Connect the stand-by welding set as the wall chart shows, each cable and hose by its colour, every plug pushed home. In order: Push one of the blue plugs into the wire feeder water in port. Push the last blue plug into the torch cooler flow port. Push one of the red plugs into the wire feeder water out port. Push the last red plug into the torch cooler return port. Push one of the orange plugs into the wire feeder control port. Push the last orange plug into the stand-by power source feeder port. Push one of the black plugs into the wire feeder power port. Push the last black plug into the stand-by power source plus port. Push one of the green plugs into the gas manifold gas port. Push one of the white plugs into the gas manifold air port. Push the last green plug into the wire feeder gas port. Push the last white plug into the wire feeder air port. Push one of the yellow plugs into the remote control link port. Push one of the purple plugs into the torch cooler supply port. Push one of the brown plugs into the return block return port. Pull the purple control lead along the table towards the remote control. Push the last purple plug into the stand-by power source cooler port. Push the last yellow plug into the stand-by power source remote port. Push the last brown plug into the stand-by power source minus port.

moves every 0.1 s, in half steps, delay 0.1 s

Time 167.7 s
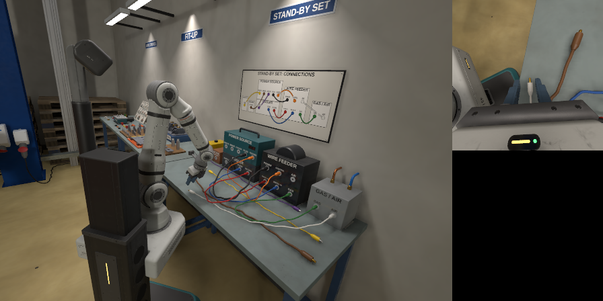C518 R456642511461588527558501581031e438518455

R504510498502502501500
R508524498502504501500
R514538497502506501500
R515544495504506501500
R511544495
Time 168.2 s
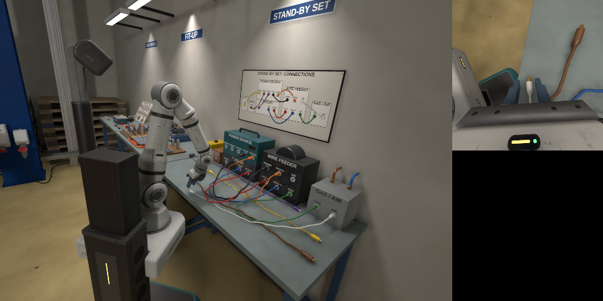C518 R459648511462588529561500579031e444520460

R507538497
R504528498
R504516498
R501506498
R500502500
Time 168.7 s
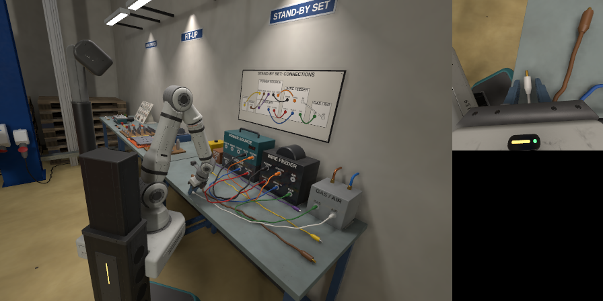C518 R460656510462587530562499579031e450522464

hold
R500502500500500500468
hold
hold
hold
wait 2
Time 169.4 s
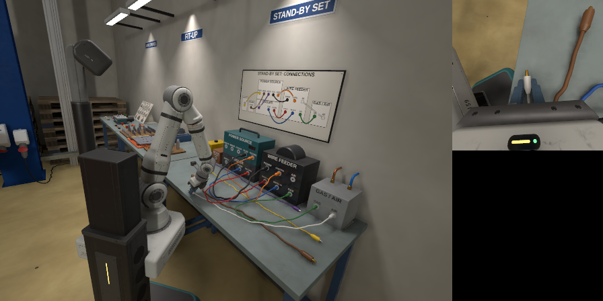C518 R460656510462587530562500579015e450522464

hold
hold
R499494502
R499478502
R503460499500502500500
R510444499500508500500
